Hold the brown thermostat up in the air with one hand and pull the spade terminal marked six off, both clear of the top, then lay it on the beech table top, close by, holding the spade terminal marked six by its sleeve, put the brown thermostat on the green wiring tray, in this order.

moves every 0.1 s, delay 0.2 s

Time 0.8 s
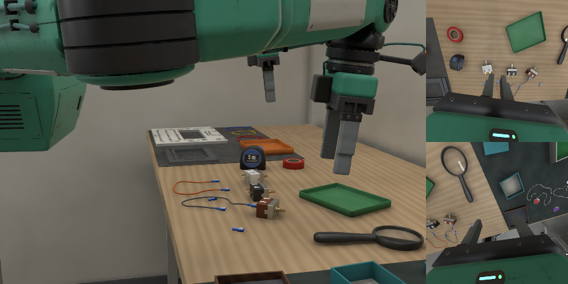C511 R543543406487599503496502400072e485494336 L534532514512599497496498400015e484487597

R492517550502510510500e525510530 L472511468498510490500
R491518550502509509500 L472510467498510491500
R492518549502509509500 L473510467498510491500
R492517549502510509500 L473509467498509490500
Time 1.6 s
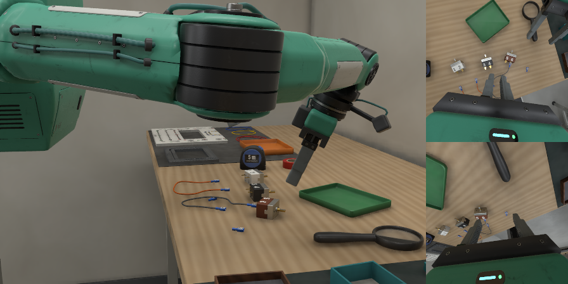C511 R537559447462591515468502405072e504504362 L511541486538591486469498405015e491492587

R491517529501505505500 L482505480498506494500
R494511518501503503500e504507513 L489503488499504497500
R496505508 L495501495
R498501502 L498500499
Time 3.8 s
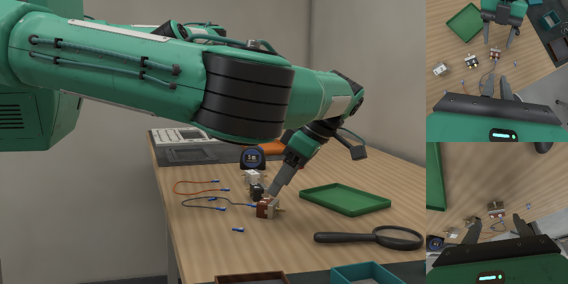C511 R532570464455587521458500409072e509513374 L503545475545587479458500409015e496495577

R489523505
R491518504
R494510503
R497504501
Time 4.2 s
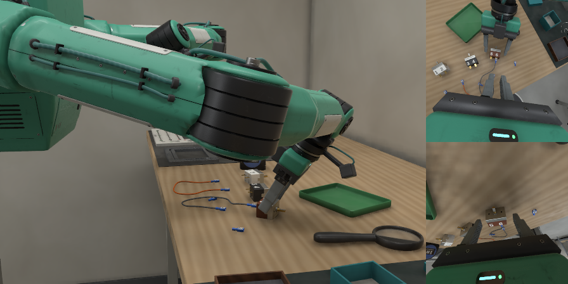C511 R528580466454586521458500409072e508519375 L503545475545587479458500409015e496495577

hold
hold
hold
R499499500500500500460
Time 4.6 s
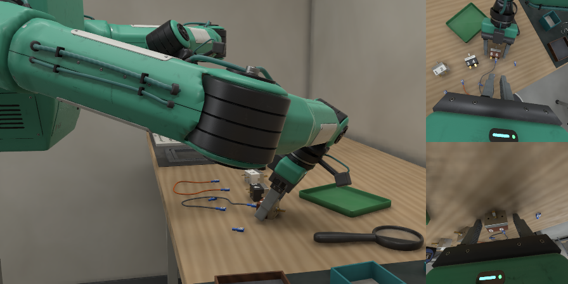C511 R527582466455587521458500409072e507519375 L503545475545587479458500409015e496495577

R499499500500500500460
R499499500500500500460
R499499501500500500460
R499499501500500500490
R499499500500500500490
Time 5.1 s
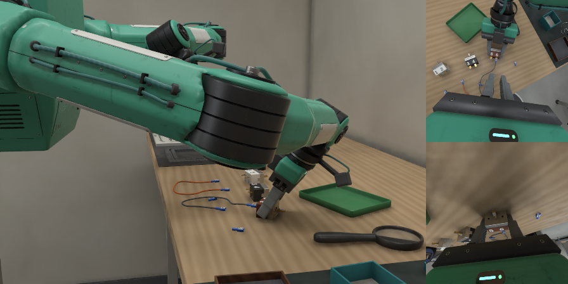C511 R527582466454587521458500409044e507519375 L503545475545587479458500409015e496495577

R499499500500500500490
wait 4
R498496500 L501502499
R497491501 L505506498
R496482501 L510512495500500499500
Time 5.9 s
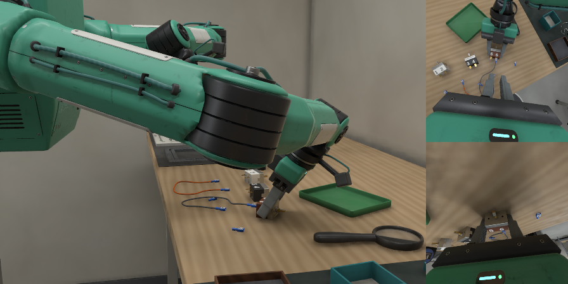C511 R527582466454586521458500409045e507520375 L503545475545587479458500409015e496495577

R495476502 L514517493
R494473502 L516519492
R494474502 L516518492
R495480502 L512514494
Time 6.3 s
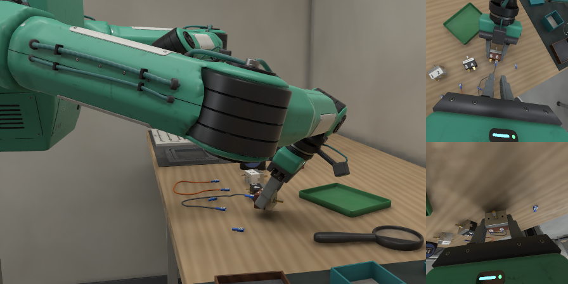C511 R526576467455587521458500409044e508517374 L507549473546586479458500409015e497498575

R497487501 L507509496
R498493500
L500500500
hold
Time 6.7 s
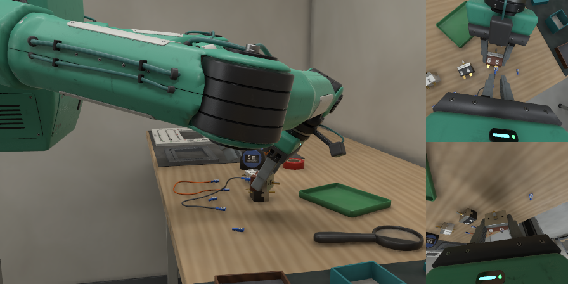C511 R524568467454587521458500409045e508513373 L513556470546586479458500409015e498502573

R499499501
hold
hold
L501503500
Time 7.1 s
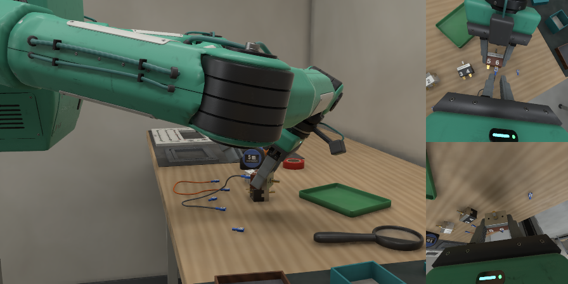C511 R524567467454586521458500409045e508513373 L513556470546586479458500409015e498502573

L503507499
R499499500 L506511499500499500500
L507514499
L507514498
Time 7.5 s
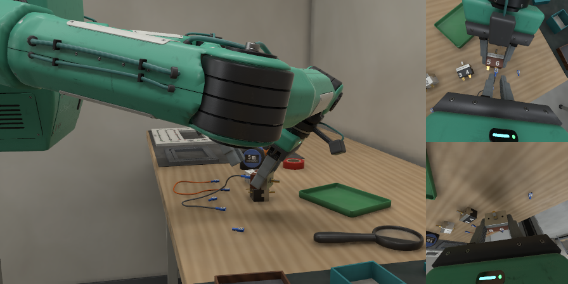C511 R524567468454586521458500409045e508513373 L514558470546586479458500409015e498503573

L506512497
L504509498
L503507499
hold
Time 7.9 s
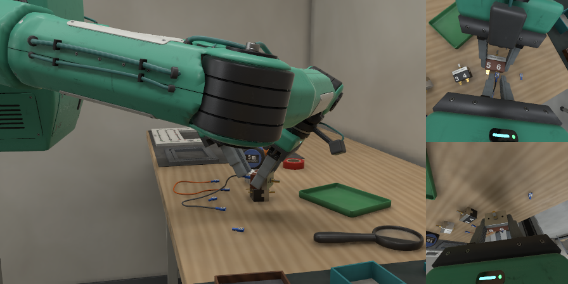C511 R524567467454586521458500409045e508513373 L517564469546586479459500409015e498506572

hold
hold
L499499500
L499499500500500500485
hold
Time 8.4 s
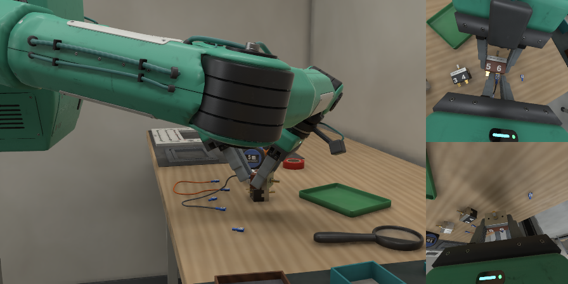C511 R524567467454586521458500409045e508513373 L518565469546586479459500409015e498508572

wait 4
L497499501
L495499502
L492499503
L489499504
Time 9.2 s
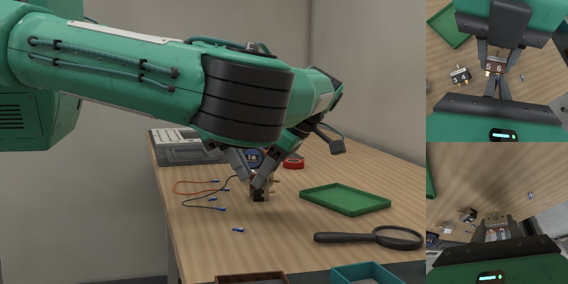C511 R524567468454586521458500409045e508513373 L518565469546586480459500409009e498508572

L486499505
R504499497499500498500 L484500507
R505499497 L483499507
L486498506
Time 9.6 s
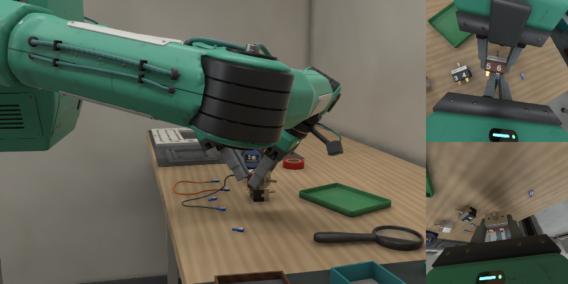C511 R523567468453586521458500409045e508514373 L516565470547586479459500409009e497508573

L491499504
L495500503
hold
L498499500
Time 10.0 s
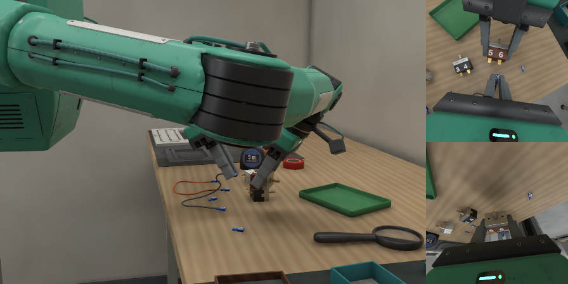C511 R524567467455587521458500409045e508513373 L510565472546586479459500409009e496508575

hold
hold
R505499502e503497506 L501503499501500502500
R514500506 L504507498502500504500
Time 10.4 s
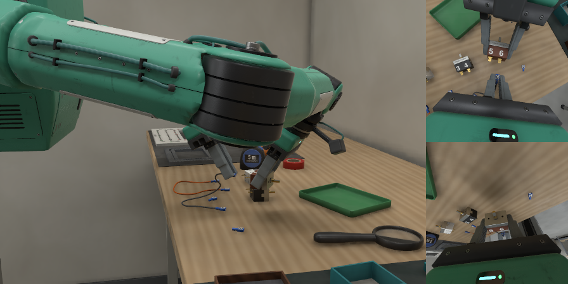C511 R524567467455587521458500409045e508513373 L510565473546586480459500409009e496508575

R527501511 L509514496503500507500
R538502515 L513521494504500510500
R546503518 L515525493505500513500
R549503520501500499500 L515525492506501513500
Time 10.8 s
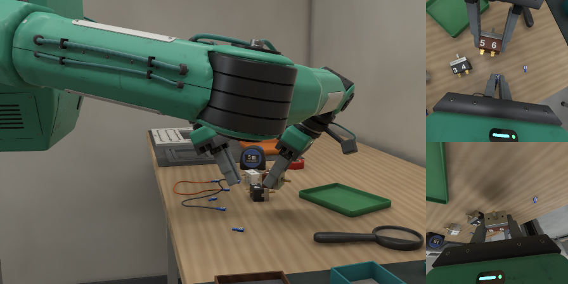C511 R532568470454587520459500409045e510512378 L513570471539590483459500409009e497509573

R550503520 L512521494505501511500
R550503520 L509516495503500508500
R545502518500501498500 L505512498502500504500
R538502516 L501509500
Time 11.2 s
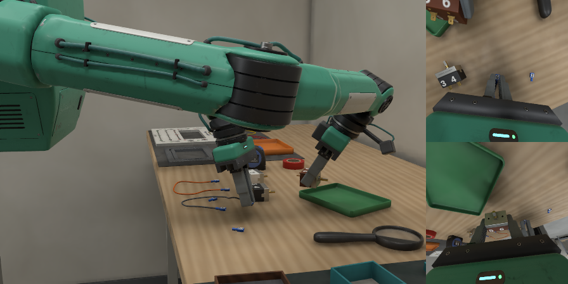C511 R553570478454586521459500409045e515513396 L519580468523597489458500409009e499511566

R524501510 L499506500500500500500
R512500505 L499504499
R504499501
hold
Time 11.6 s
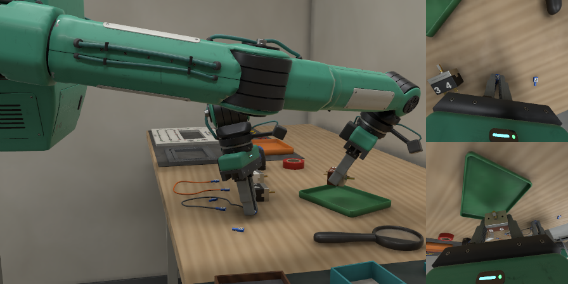C511 R567571484455586522458501409045e515511419 L520584468520597490458500409009e500513564

R499499499
hold
L499501499500500500519
hold
hold
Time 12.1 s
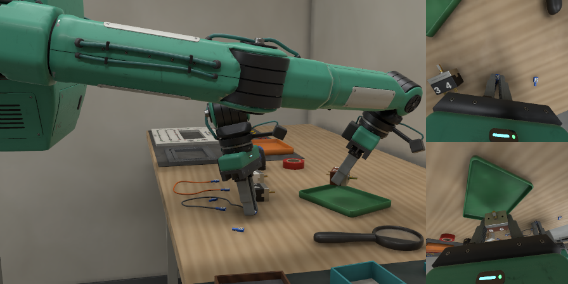C511 R568571484455587522458501409045e515511422 L520584468520598491458500409009e500513564

hold
hold
hold
hold
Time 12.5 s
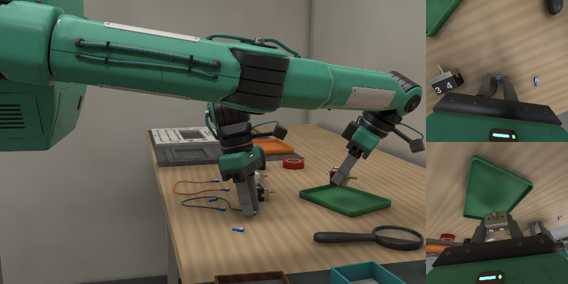C511 R568571484455587522458501409045e515511422 L520584468520598491458500409027e500513564

hold
hold
hold
hold
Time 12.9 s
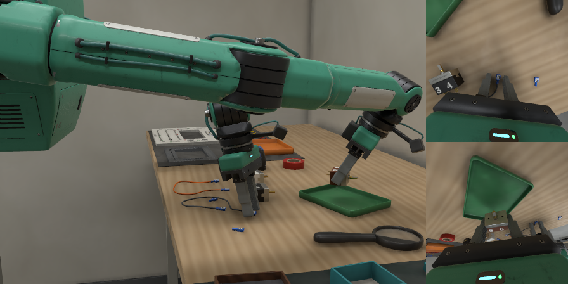C511 R568571484455587522458501409045e515511422 L520584468520598491458500409027e500513564

R498504499 L498490498
R498510499 L498479499
R499516499 L497471505
R499518499 L494469514500500500540
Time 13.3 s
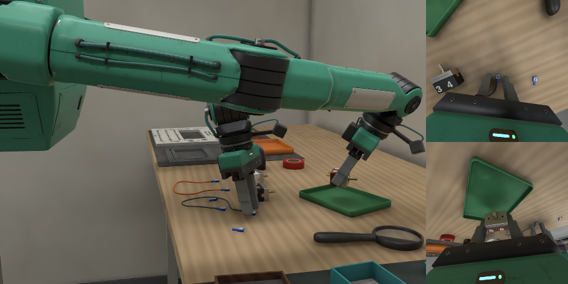C511 R568573484455587522458501409045e515511422 L520581468520598491458500409028e500513564

R498515500 L489467528500500500540
R498510500 L485467538500500500540
R498505499 L485474535500500500540
R498503499 L489481525500500500540
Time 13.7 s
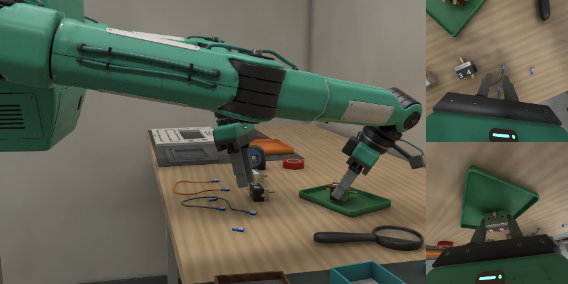C511 R568580484455587522458501409045e514514425 L517568476520597491458500409028e498505571

L494490512500500500540
L498496503500500500540
L499500499501500500534
hold
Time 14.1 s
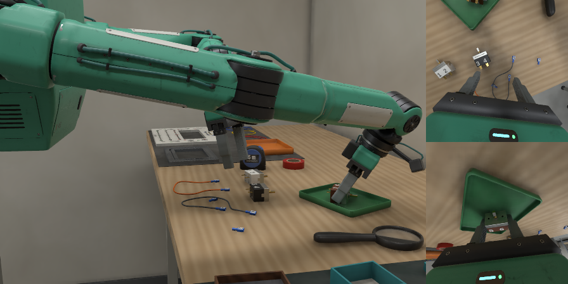C511 R569581484455587522458501409045e514515427 L513562485521597490458499409086e494500582

hold
L499499500
hold
hold
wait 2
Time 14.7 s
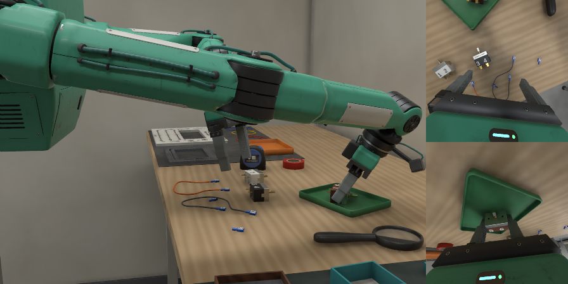C511 R569581484455587522458501409045e514515427 L514562485520597491458500409110e494500582

R497499499
R496499498 L499499499
hold
R497498498
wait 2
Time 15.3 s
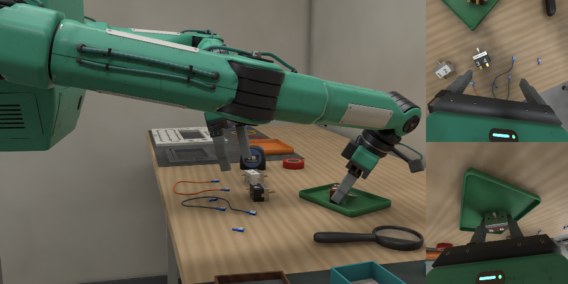C511 R568582484455587522458501409045e514515425 L514562485520597491458500409110e494500582

R498499499500499500513
hold
hold
hold
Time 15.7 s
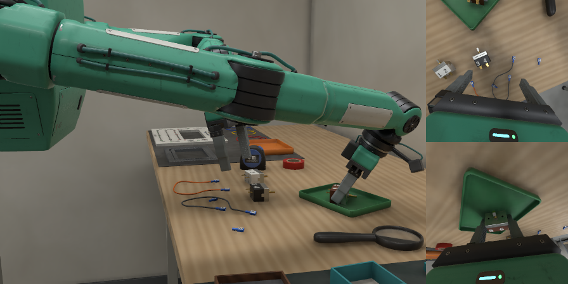C511 R568582484455587521459501409045e514515425 L514562485520597491458500409110e494500582

hold
hold
hold
hold
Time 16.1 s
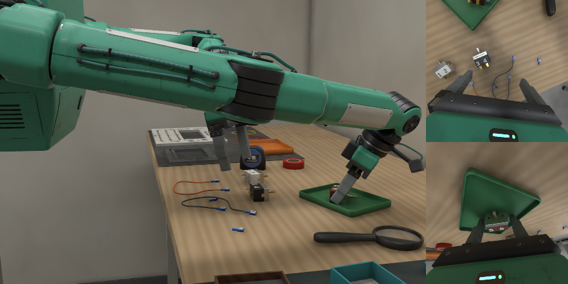C511 R568582484455587521459501409058e514515426 L514562485520597491458500409110e494500582

R497489499
R497477499
R496465498 L499499499
R492458499500500500540
R486456498500500500540
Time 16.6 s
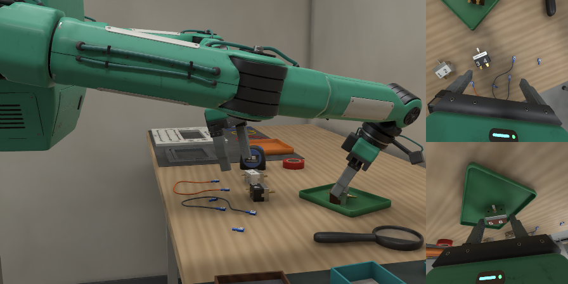C511 R568576484455587521459501409058e514514423 L514562485520597491458500409110e494500582

R481458498500500500540
R482466497
R487476498
R493487499
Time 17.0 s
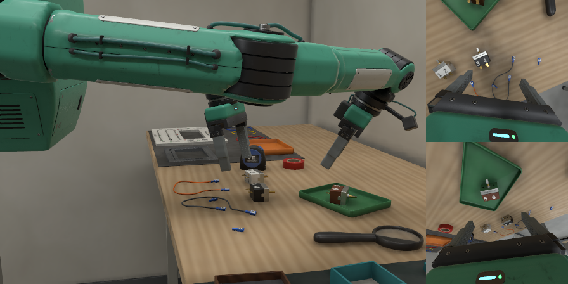C511 R563558483456587521459501409109e517506412 L514562485520597491458500409110e494500582

hold
R498499500
hold
hold
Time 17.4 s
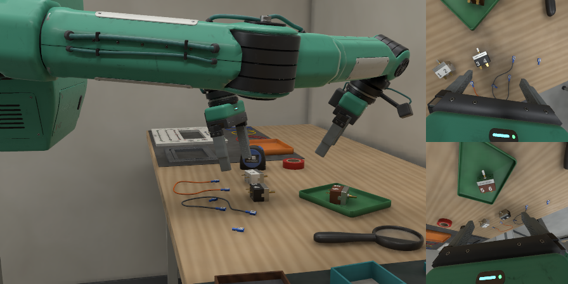C511 R560554483455587521459501409109e517504408 L514562485520597491458500409110e494500582

hold
hold
hold
hold
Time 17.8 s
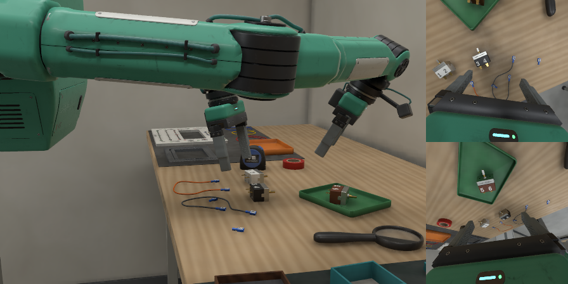C511 R560554483455587521459501409109e517504408 L514562485520597491458500409110e494500582

hold
hold
hold
hold
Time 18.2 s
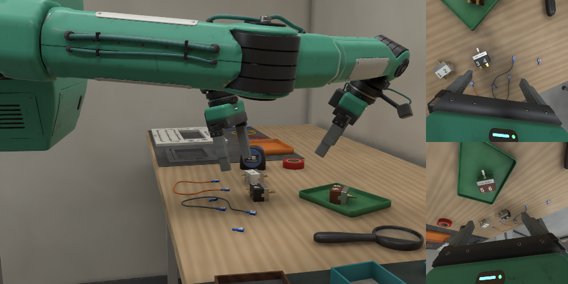C511 R560554483455587521459501409109e517504408 L514562485520597491458500409110e494500582

done
